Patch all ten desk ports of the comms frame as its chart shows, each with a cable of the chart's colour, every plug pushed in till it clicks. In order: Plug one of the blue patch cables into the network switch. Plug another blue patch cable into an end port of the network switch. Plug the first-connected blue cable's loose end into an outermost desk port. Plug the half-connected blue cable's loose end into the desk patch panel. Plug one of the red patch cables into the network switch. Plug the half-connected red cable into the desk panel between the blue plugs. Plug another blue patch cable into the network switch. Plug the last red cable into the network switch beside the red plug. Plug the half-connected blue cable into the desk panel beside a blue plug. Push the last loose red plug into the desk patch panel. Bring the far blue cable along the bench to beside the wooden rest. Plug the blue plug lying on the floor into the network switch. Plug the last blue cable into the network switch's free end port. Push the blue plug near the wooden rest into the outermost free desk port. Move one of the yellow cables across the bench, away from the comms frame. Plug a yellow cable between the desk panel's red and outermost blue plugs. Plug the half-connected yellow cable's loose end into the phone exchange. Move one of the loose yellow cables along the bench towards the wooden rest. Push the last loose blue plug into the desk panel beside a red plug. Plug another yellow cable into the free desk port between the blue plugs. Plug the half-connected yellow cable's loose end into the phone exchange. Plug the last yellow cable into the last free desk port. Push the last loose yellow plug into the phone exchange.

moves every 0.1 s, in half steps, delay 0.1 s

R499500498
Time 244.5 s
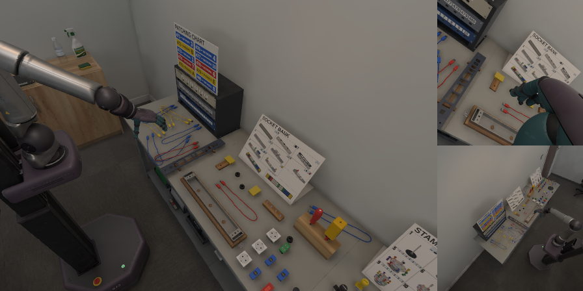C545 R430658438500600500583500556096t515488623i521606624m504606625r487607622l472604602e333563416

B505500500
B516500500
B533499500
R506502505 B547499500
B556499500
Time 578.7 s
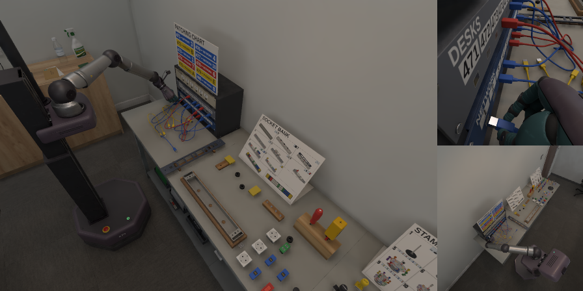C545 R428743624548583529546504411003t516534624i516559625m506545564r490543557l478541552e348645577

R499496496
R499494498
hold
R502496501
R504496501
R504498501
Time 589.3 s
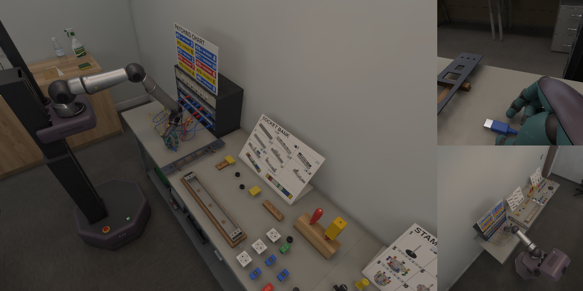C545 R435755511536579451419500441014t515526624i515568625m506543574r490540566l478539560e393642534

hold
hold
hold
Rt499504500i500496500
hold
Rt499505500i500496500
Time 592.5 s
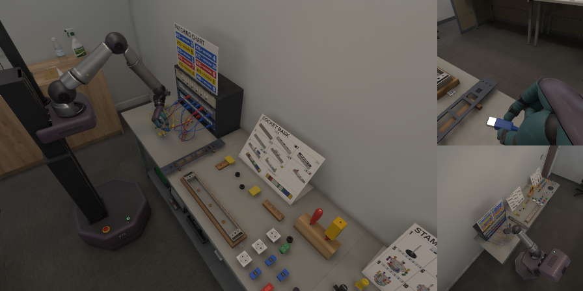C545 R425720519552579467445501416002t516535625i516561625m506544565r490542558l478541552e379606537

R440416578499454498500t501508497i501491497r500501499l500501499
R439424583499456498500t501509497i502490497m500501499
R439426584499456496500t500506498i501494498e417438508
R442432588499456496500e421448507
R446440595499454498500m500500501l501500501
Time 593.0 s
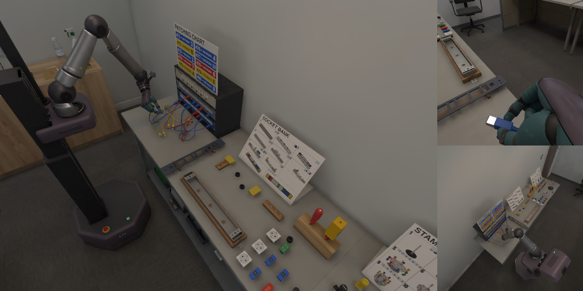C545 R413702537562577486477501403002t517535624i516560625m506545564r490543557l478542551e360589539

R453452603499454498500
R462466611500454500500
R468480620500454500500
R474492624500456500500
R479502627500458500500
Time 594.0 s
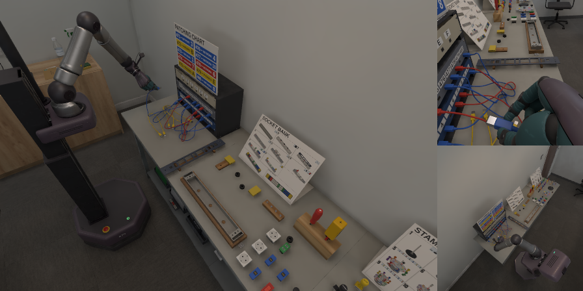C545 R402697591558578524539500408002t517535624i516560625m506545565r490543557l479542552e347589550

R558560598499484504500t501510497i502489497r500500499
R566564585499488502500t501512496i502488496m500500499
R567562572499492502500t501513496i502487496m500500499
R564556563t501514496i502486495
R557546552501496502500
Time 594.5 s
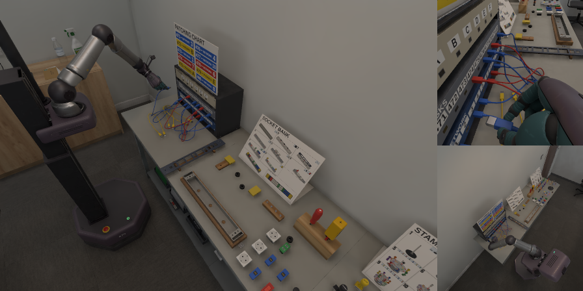C545 R414710612553580528548499412001t517536624i516560625m506545563r490543556l478542551e354606561

R550538542
R541528532
R531520522
R521510515t501511496i502488496
R512504505500498500500t501507498i501493498r499501499
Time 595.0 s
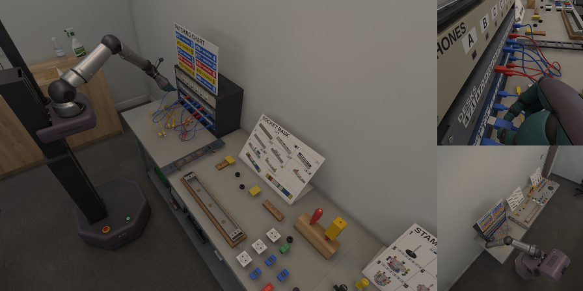C545 R424718621552581529549500413001t517536624i516560625m506545563r490543556l478542551e359620566

Rt501505498i501494498r499500500
Rm500500501
Rt500506498i501494498r500500501l500500501
hold
hold
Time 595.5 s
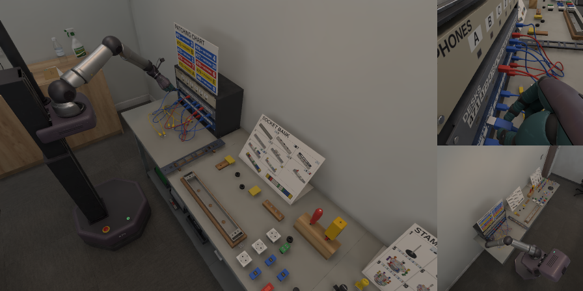C545 R425718621551581529550500413002t517535624i516560625m506545564r490543557l478542552e360621566

hold
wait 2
R499502498500498506500
R502504499499496511500
R509502504
R515500508
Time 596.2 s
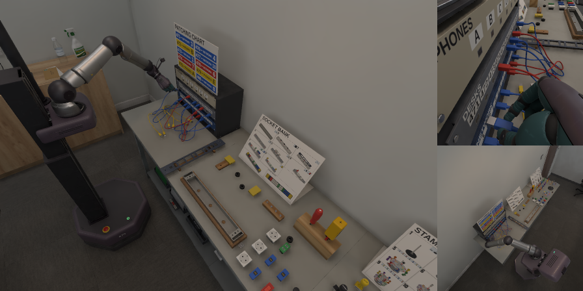C545 R425719622549582530551501414002t516535624i516560625m506545564r490543557l478542552e361621565

R517498510e500518508
R515500508
R512498505
R507498504
R507494502
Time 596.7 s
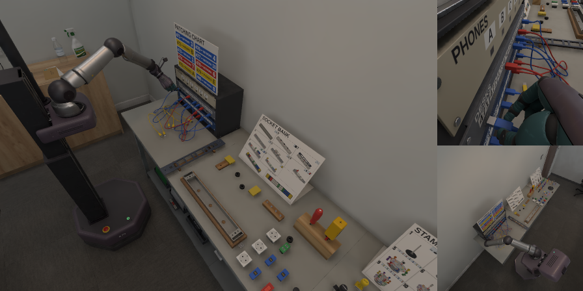C545 R428719624547583530552502414002t516535624i516560625m506545564r490543557l478542552e361624566

R502494499
hold
hold
hold
hold
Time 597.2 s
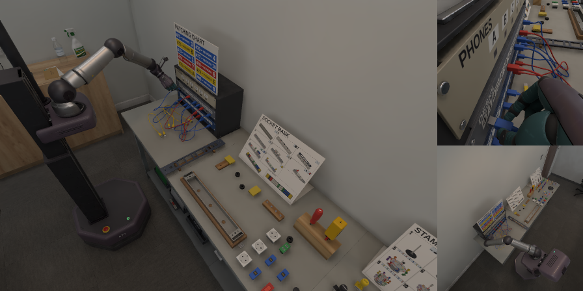C545 R428719624547583530552501414002t516535624i516560625m506545564r490543557l478542552e362624566

Rt501507498i501492498m500500501
Rt501512496i502488496
Rt501514496i502486495m500500499
Rr500500499l501500499
R502498501
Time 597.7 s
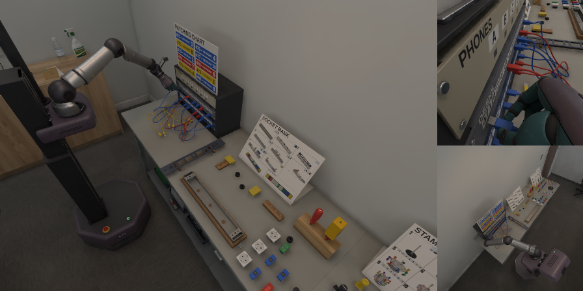C545 R428719624547583530552501414001t516536624i516560625m506545564r490543557l478542552e362624566

R506498505l500500499
R509498508
R510498507t502516494i503483493
R511498509t503519493i504480492
R511498509t503522491i504477490
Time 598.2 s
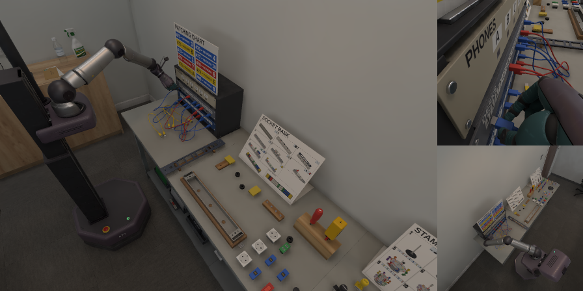C545 R429719625547583529551501414001t516536624i516560625m506545563r490543556l478542551e362626566

R512498511t504525489i505474488
R515498514t504527487i503470485
R515500516t506527487i504469484
R515500514i506470485
R512500513
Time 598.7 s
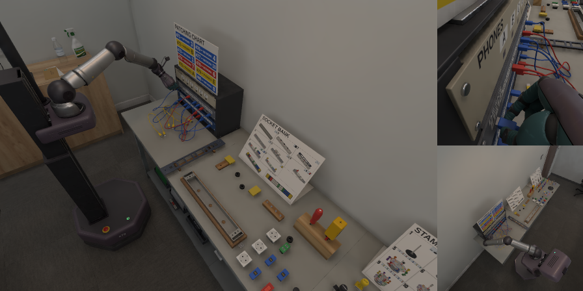C545 R431719626547583529551501414000t514538623i515561625m506545563r490543556l478542551e362628567

Rt505527487
hold
hold
hold
hold
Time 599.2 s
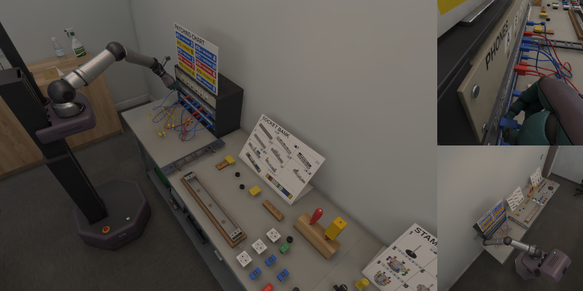C545 R432719627547583529551501414000t511540622i515562625m506545563r490543556l478542551e362629567

hold
hold
hold
hold
hold
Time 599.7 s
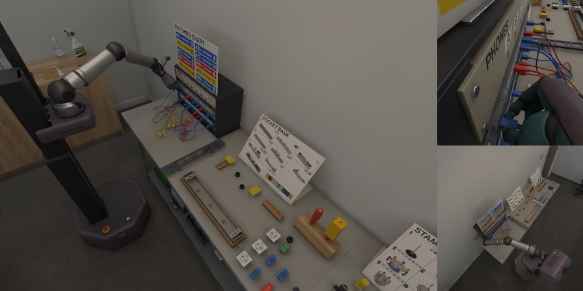C545 R432719627547583529551501414000t511541622i515562625m506545563r490543556l478542551e362630567

hold
hold
hold
R501498504t506517493i504478492
R498496501500500500500t501504499i501495499
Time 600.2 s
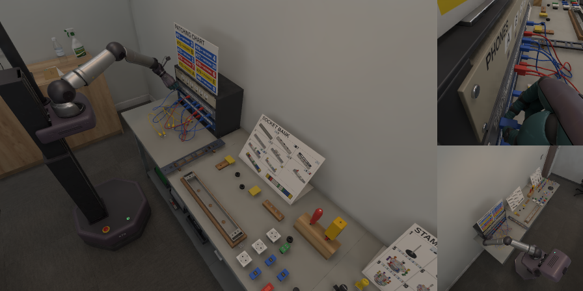C545 R432719627547583529551501414000t511541622i515563625m506545563r490543556l478542551e362630567

R498496499t500498500i500501500
R498494499t500496500i500503500
R485478492t501491500i500505499m500500501r500500501l500500501
R468460484t502489501m500500502r500499502l501499504
R442442481499502502500t503492502i500503500m500498507r500498506l500499503
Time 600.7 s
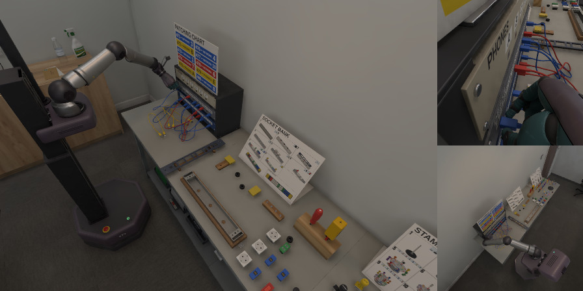C545 R431718627547583528551501414005t512536622i515568626m506545563r490543556l478542551e362628567

R420440482496504507500t502495501i500499500m500498508r500499504l501498505
R403450489495506510500t502498501i500497500m500499507l500500503
R394464495493506512500m500500502r500500502l500500502
R398476501493506510500t501499500m500501502l500500502
R407482502493506510500t500499500r500500502
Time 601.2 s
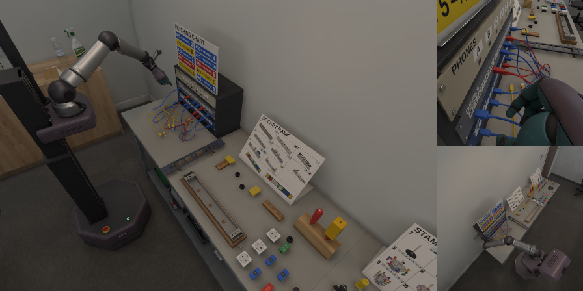C545 R414707624544586525548501413013t515527624i515568625m506543572r490541562l478540557e357614564

R421484502495506510500r500500502
R434488501495504510500m500500501r500500502l501500501e476492509
R448490499496504507500
R458492498r500499501
R474494497499502502500r500499501l500499501
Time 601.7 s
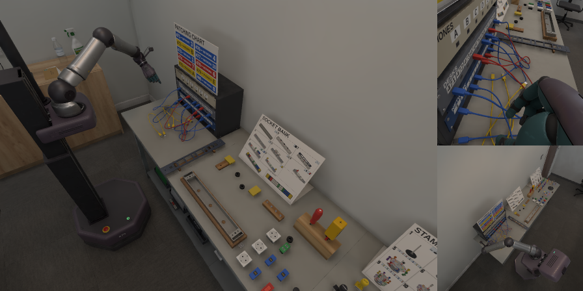C545 R397704625539590520545500411014t515526624i515567625m507543574r490541565l479540559e351611566

R487496498
hold
hold
hold
Rt500496501i499506501
Rt500484502i499518502
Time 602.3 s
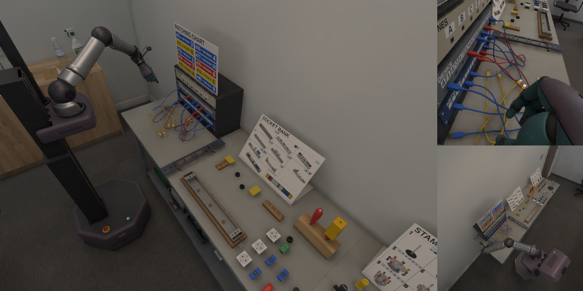C545 R394704625538591519544500410014t515526624i515568625m507543574r490540566l478539560e350610566

Rt500473501i499530500
Rt500470498i500529497
Rt500477497i501519497
hold
hold
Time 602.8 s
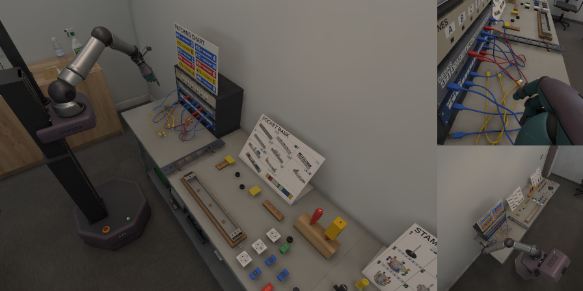C545 R394704625538591519544500410069t515490624i515604624m507543574r490540566l478539560e350610566

hold
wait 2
R502524499499502504500t500515501i500484501
R504550501496502507500t500516501i500483499
R509582502493502512500t500513498i500486495
R509598504494502514500t500509493i501487483
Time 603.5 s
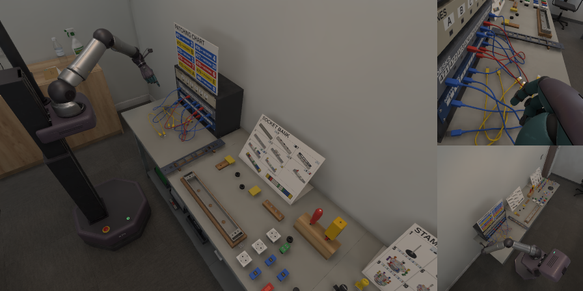C545 R394709625536592517544500410049t515502624i515589624m507543574r490540566l478539560e351613567

R509602504494502516500t501511485i501489485
R509596504494504514500t501509485i501491490
R507582502495502512500t501510490i501492498
R507570502495502512500t501509496i501495500
R504556501t499501500i500498500
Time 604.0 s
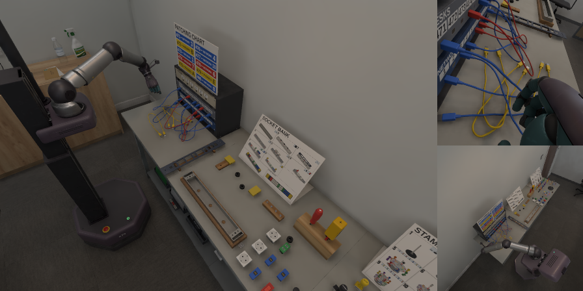C545 R396730627526596512542500409024t516518607i517572608m507543574r490540566l478539560e355631572

R504542499498502507500t500506498i501492497m500500498r500501498l501501498
R501524498t500502499i500499500m500500501r500501500l501500500
R501510498m500500501r500500501
Rt501500500
hold
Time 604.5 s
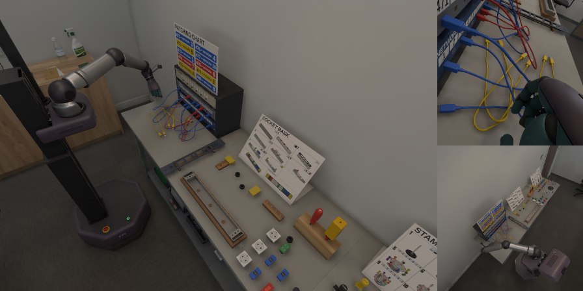C545 R397737627522597510541500409018t516523606i517569608m507543574r490540566l479539560e356640573

hold
R503512497500498500500t500505500i500495500
R507528496500494500500
R513548496500492500500i500495500
R517560495500490500500i500496500
R518564497500492500500t500502500
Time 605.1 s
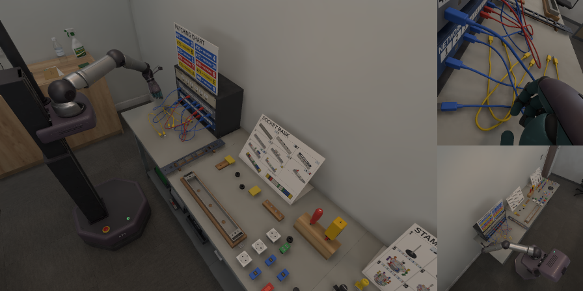C545 R398741627522597510543500410011t517528606i517565608m507543574r490540566l479539560e356643573

R516564497500492500500t500502500i500498500
R515558500
R511552501t501502499i501496498m500500499r500500499l500500499
R509542504502500499500t500502500i500499500m500501500r500500499
R507534502t500502499i500497499m500500499
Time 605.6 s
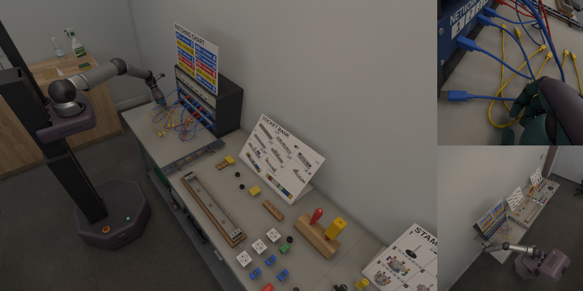C545 R402755627521597511547500412006t517531606i518561608m507543574r490540566l479539560e356656574

R504524501t500500501i500502501m500500501r500500501
R504518499r500500501l500500501
hold
hold
Ri499501500
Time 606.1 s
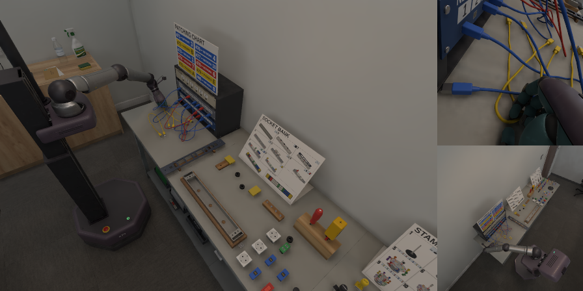C545 R403761628521597511547500412005t517532606i518561608m507543575r490540566l479539560e354664574

hold
hold
Rt500505500i500496501
hold
Ri501495500
Ri501494500
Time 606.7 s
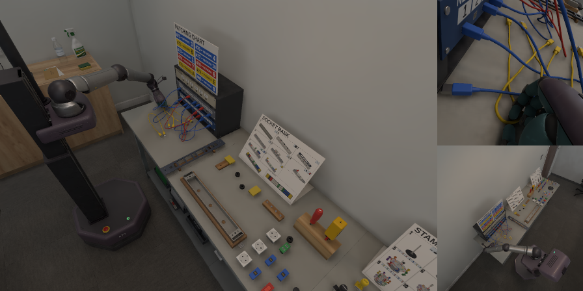C545 R403760628522597511547500412000t518536606i518560609m507543575r490540566l479539560e354664574

R498502499t500501500
Rt500501500i501494499
Rt500502500i501494499
Rt500503500i501494499
Rt500504500i500500499
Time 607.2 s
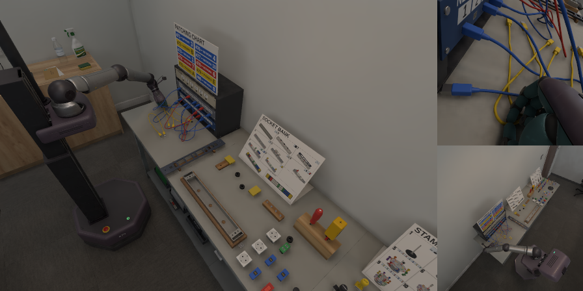C545 R403760628522597511547500412000t518538607i519554609m507543575r490540566l479539560e354664574

Rt500505499
hold
Rt500505500
Rt500501499i500497499m500500499r500500499l500500499
Rt500503497i500495497m500500497r500500497l501500498
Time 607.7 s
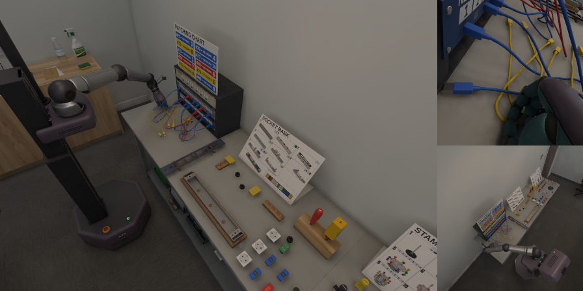C545 R403760628522597512547500412000t518542607i519556608m507543575r490540566l479539560e354664574

Rl501500497
Rm500500497r500500497
Ri501495498m500500497r500500497l501500497
R497494497m500500497r500500497
R497486497m500500497r500500497l500500498
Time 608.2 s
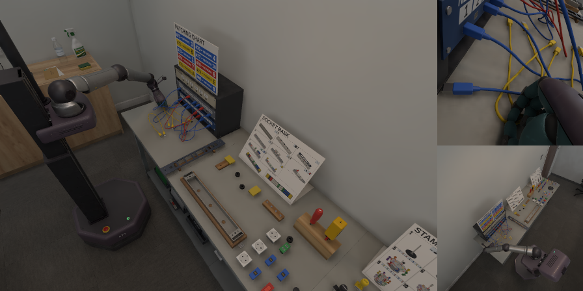C545 R403760628522597512547500412000t518540606i519555608m507544570r490540562l479539556e354664574

R499478496m500500497r500501497l500501498
R499476496m500500497
R492476502502494499500l500501499e496468507
R484478511501488498500m500501498r499501499l500501499e488468510
R475478520503478497500
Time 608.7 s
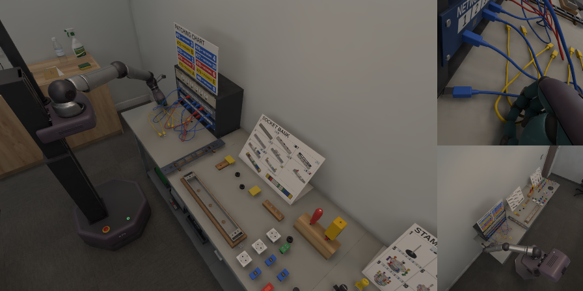C545 R402757628521597512549500413000t518540606i519554608m507544566r490541559l479540553e355659574

R466480527503472495500r500501499l500501499
R463482530503468497500r500501499
R463486530503468497500
R468488526501472498500
R473490522501476498500
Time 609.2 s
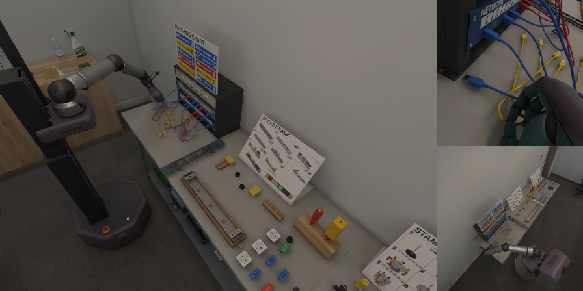C545 R395753635520596519568500426000t518540606i519554608m507545565r490542557l478541552e351649576

R478492517501482498500
R483494513502486499500
R490494507502492499500
R496496501
hold
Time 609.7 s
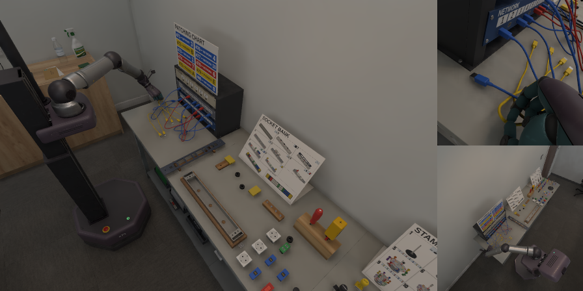C545 R391752639519596522574500433000t518540606i519554608m507545565r490542557l478541552e350647577

hold
hold
hold
hold
hold
